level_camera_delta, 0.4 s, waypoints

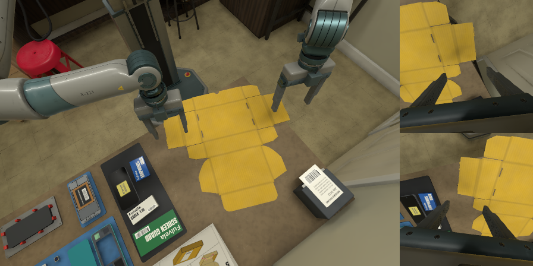R -135 589 230, 5 98 -20, 98 0 22, 92. L 287 588 326, 4 98 -21, 97 0 22, 110. Base. Camera 718, -5 93 35, 100 6 0

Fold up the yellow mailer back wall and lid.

R506557471500500500435 L506557471500500500436 B500500500
